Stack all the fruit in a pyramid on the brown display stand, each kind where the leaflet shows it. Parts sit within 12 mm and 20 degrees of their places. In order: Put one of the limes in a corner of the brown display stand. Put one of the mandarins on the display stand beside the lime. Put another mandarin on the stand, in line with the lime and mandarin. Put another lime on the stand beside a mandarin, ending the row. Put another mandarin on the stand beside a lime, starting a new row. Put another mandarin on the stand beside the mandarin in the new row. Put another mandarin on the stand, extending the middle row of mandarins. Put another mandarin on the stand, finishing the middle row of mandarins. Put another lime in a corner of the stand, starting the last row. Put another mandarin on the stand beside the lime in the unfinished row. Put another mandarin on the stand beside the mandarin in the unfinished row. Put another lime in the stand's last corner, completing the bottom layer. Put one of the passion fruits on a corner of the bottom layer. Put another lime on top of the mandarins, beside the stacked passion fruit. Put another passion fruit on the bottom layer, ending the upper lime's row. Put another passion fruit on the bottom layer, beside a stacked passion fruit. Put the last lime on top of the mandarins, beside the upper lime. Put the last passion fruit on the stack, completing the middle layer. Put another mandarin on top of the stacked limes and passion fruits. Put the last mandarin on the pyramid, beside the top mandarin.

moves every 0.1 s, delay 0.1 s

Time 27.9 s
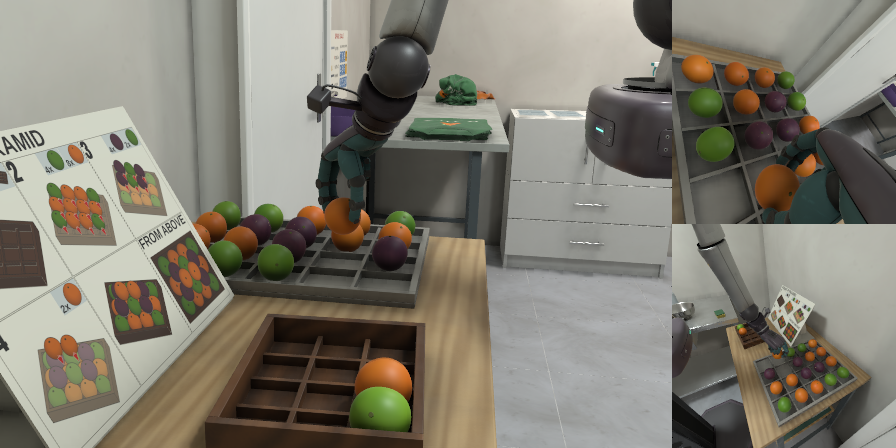C516 R507565497501600498450503587047t515515624i524577625m507578625r490543556l478542551e549430487

R511503429496500497500
R511503429495500497500
R511503429495500497500
R510502430495500497500
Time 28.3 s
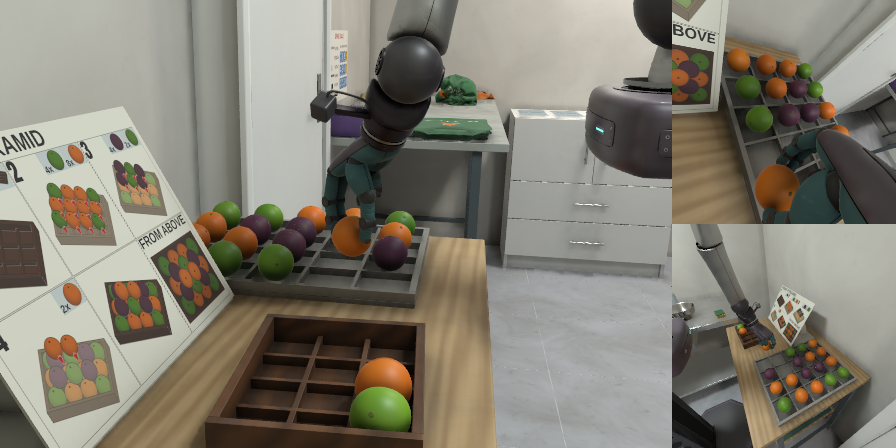C516 R510566474504600493451508587047t515515624i524577625m507578625r490543556l478542551e547430478

R510502430495500497500
R511502430495500497500
R511503429495500498500
R511503429496500498500
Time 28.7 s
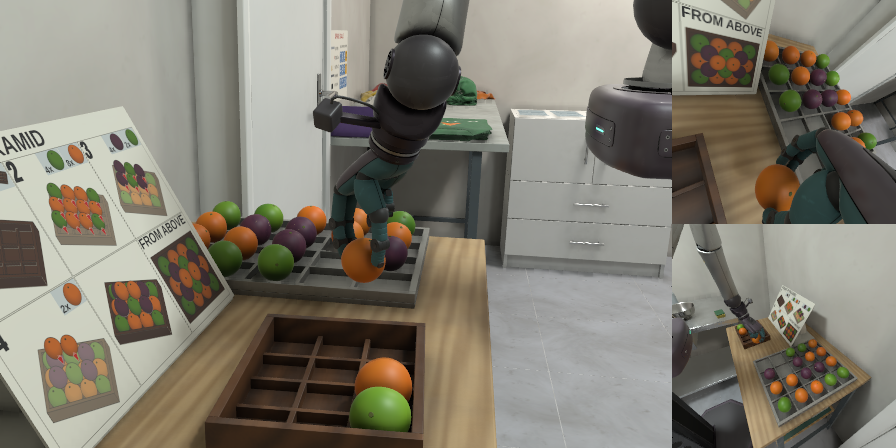C516 R512567452507599488451514586047t515515624i524578625m507578625r490543556l478542551e544433470

R511504430496500498500
R511506432496500498500
R510512438496500498500
R509519447497500498500
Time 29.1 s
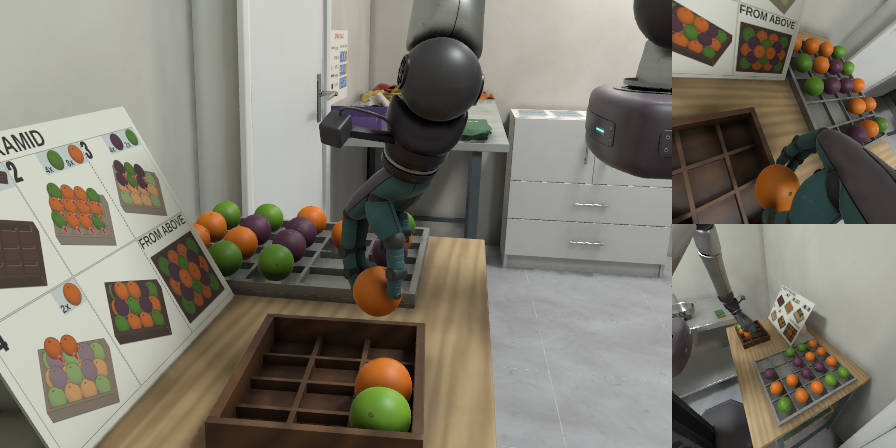C516 R515569429509598484452518586047t515515624i524578625m507578625r490543556l478542551e540437460

R506526463
R504529479
R502526492
R501520498t501509499i500496499m499495499
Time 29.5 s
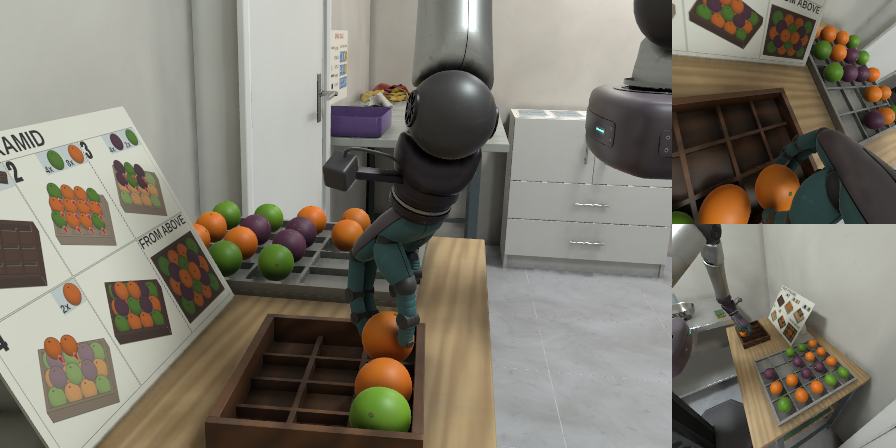C516 R517576417511598483452520585047t515515624i524578625m507578625r490543556l478542551e535446452

R501513500t500503500i500499500m500498500
Rt500499500i500501500m500501500
Rt500497500i500503500m500503500
R501500501t500495500i500505500m500505500
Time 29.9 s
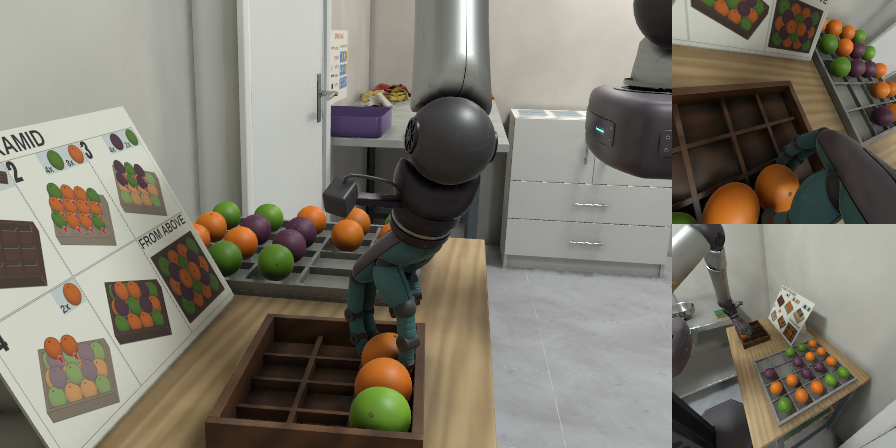C516 R517582417511598482452521585050t515514624i524579625m507579626r490543556l478542551e533450449

Ri500505500m500505500r500498504l500498503
Rr500499504l500499503
Rt500499500i500501500m500501500r500498507l501498506
Rr500500504l501499503
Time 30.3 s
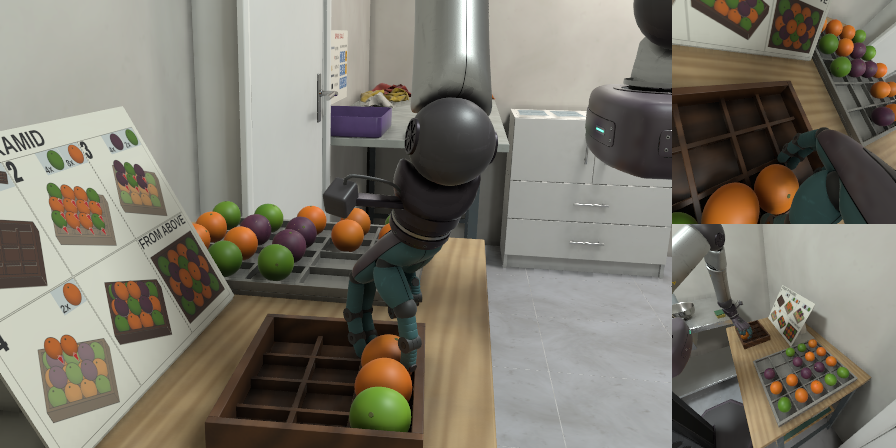C516 R517582417510598482452521585059t515510624i524584625m507584626r490542559l478541553e533450449

R501492501r500500504
R501479502r500500502l500500502
R496468511500499501500t500497500i500503500m500503500r500500502
R489464529501499501500
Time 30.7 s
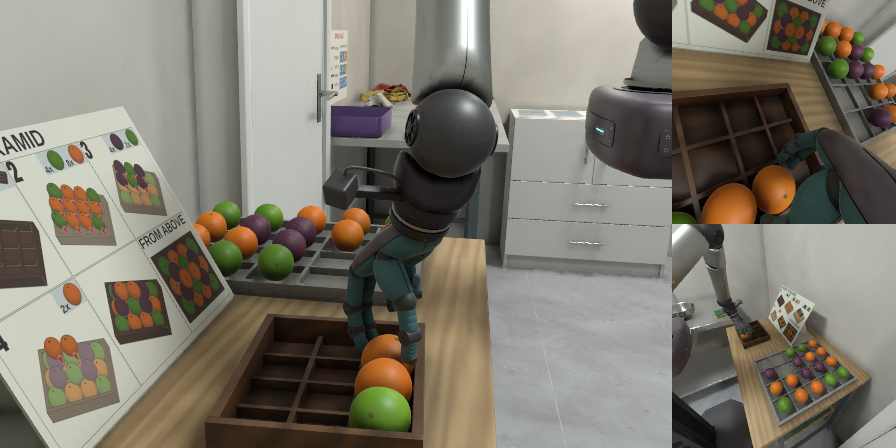C516 R517579417510598482452520585059t515509624i524584625m506584626r490541564l478540557e534449450

R480469547502498502500r500499501l500500502
R474478560503498502500r500499501
R471488566504497502500
R471494568504496503500r500500501l501499501
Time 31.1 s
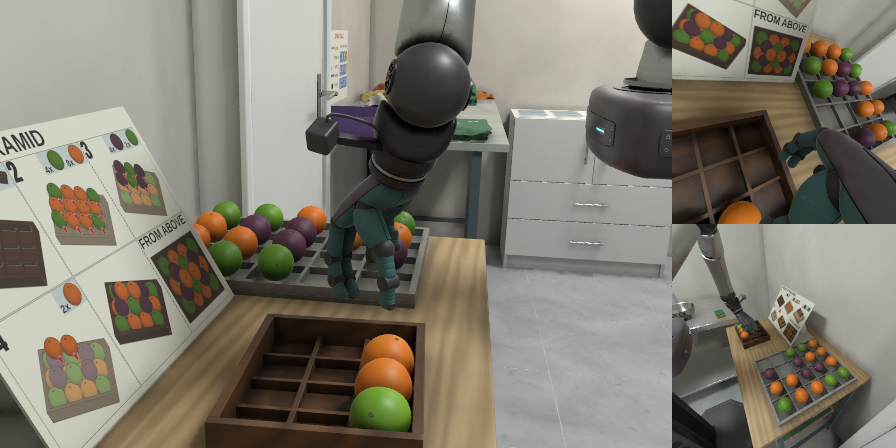C516 R511569431509598485450518585065t515507624i524587625m507587626r490540565l478540559e538440459

R470496568505496503500
R471497569505496504500
R471497569505496504500
R471497569505496504500
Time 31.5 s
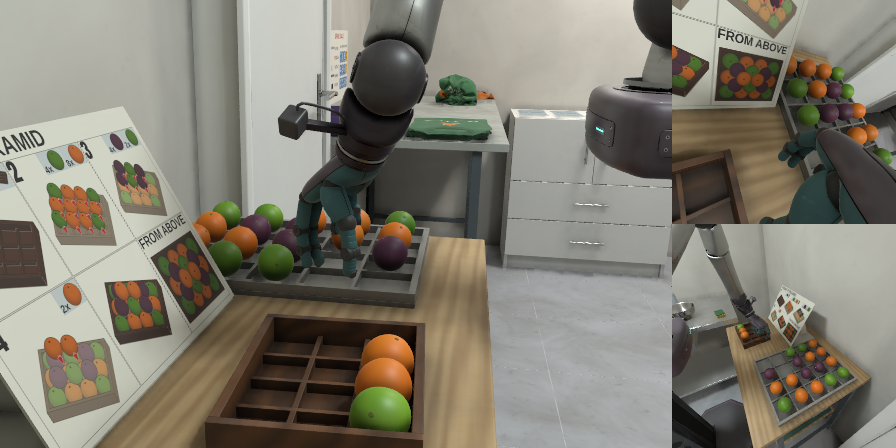C516 R501568452506599490446512583065t515507624i524587625m507587626r490540566l479539560e540437470

R470497569505496504500
R470497569505496504500
R470499569505497503500
R472501567505497503500
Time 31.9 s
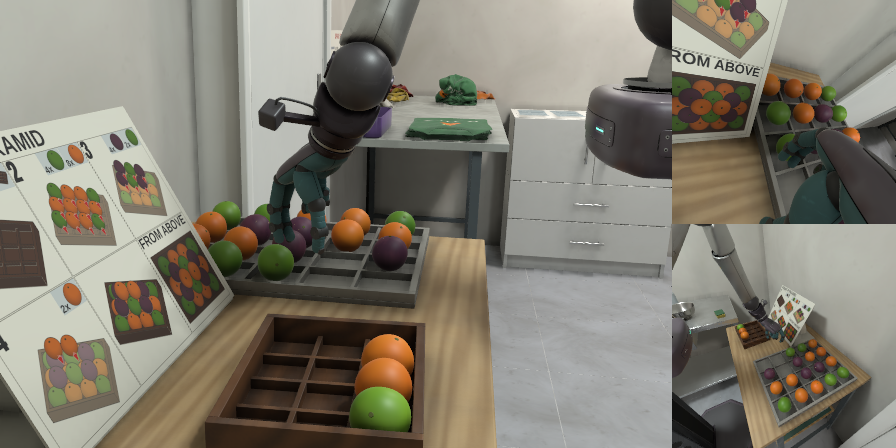C516 R491568474503600495442505581065t515507624i524587625m507587626r490540566l479539560e541436478

R475504559
R481508547503498502500
R488509531
R494506517
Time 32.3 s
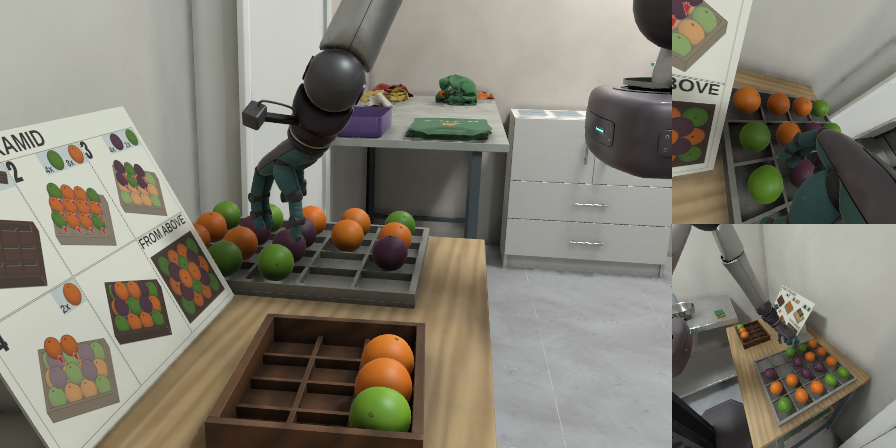C516 R483570493501600499439501580065t515507624i524587625m507587626r490540566l479539560e541439485

hold
R500501502500500501500
hold
hold
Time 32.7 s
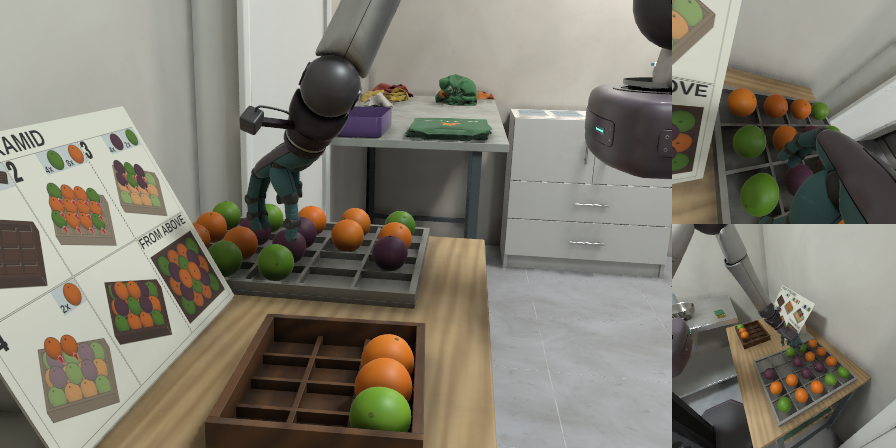C516 R482571495500600500439500579065t515507624i524587625m507587626r490540566l479539560e540440487

hold
R501509500
R501518499
R501525499
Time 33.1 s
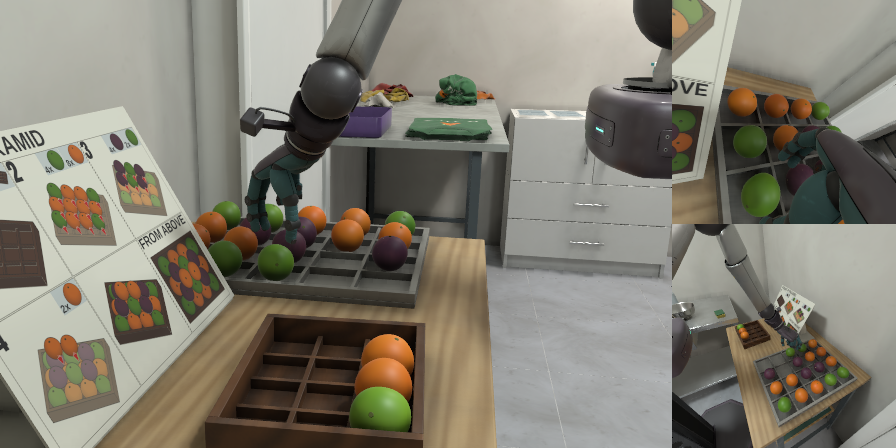C516 R482572495500600500439500579065t515507624i524587625m507587626r490540566l479539560e539441487

R501526500t500505500i500495500m500495500
R501521500i499498500m500498499r500500499l500500499
R501515500i500496500m500496500r500500499
Rt500504500i500498500m500498500
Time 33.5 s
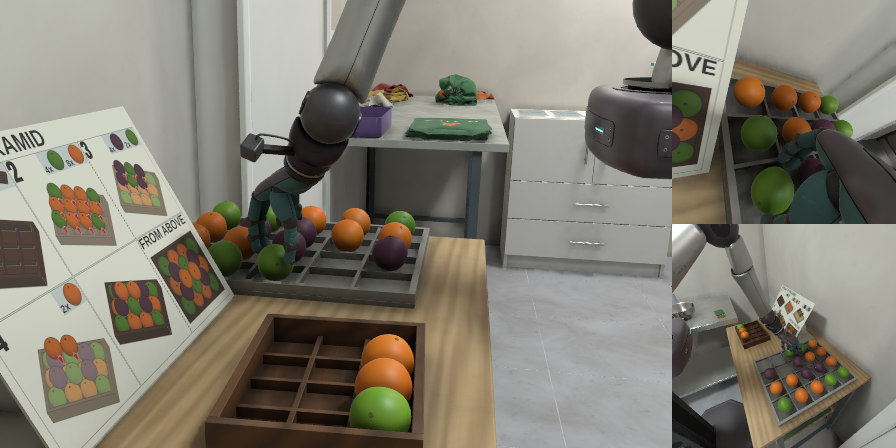C516 R482580495500600500439500579058t515511624i524584625m506584625r490540566l479539560e535447487

R501503500t500499500i501500500m499500500r500500501
Rt500499500i500499500m500499500r500500501
Rt500505500i500494500m500494500
Rt500512500i500488500m500488500
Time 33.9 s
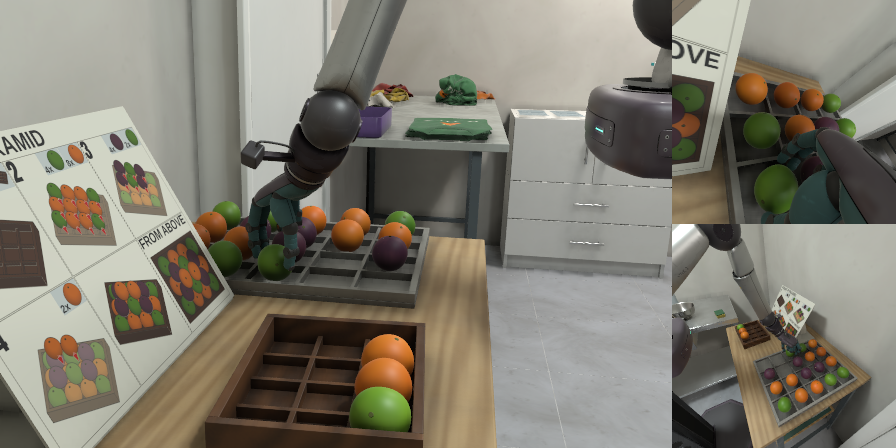C516 R482581495500600500439500579056t515511624i524582625m506582625r490540566l479539559e534449487

Rt500512500i500489500m500489500
Rt500502500i499500500m500500499r500500499
Rt501508499i499501499m500500498r500500498l500501499
Rt501513498i499499499m500498498r500500497l501500497
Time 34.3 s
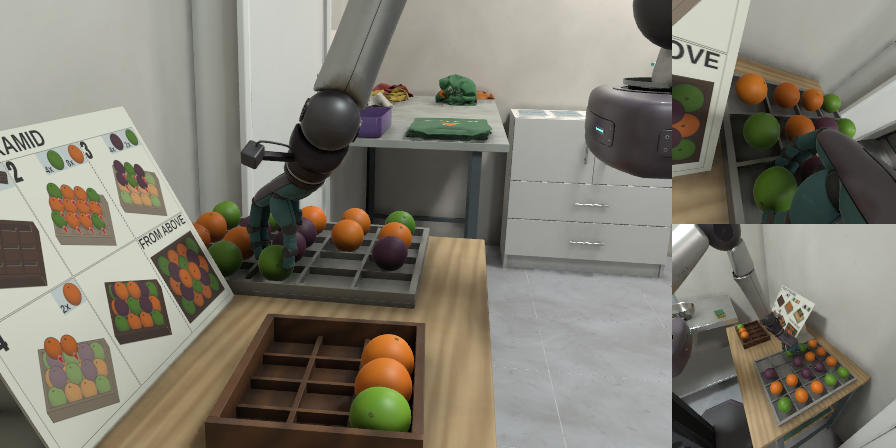C516 R482581495500600500439500579048t515514625i524577626m506578626r490540566l479539559e534449487

R501499501t501511498i499496499m500496499r500500497l501500497
R501492501t501511498i499492499m500492499r500500497l501500497
R501484501r500500497
R501470500r500500497l500500498
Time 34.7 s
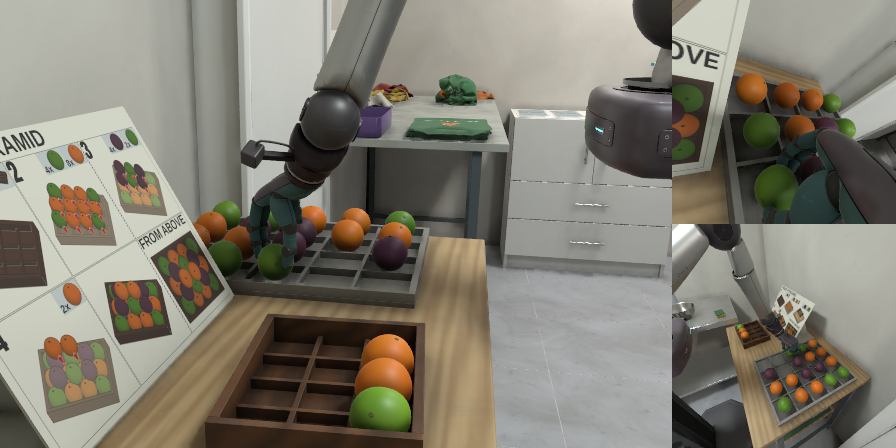C516 R482581495500600500439500579046t515516624i523578625m506578625r490540562l479539556e534449487

R501461500m500494499r500500497l500500498
R501457500
R501461501t500512499i500495500r500501497l500501498
R502473501
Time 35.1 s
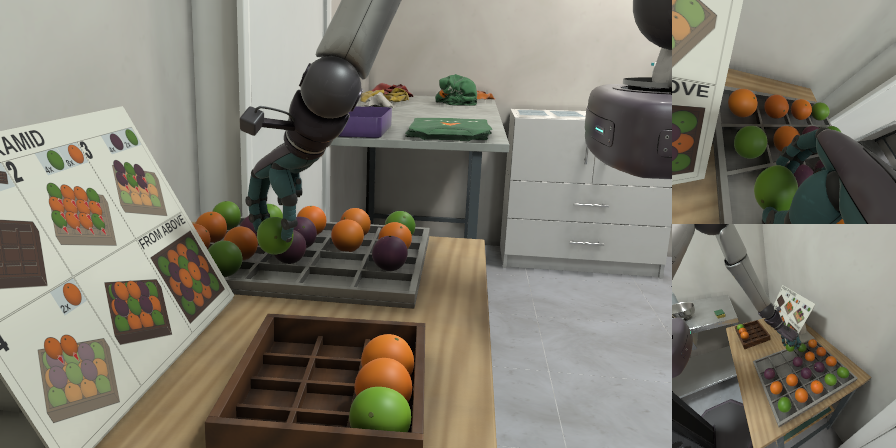C516 R482569495500600500439500579046t515516624i523577625m506577625r491540559l479539553e539441486

R501485501
hold
Ri499494499r499501499l500501499
hold
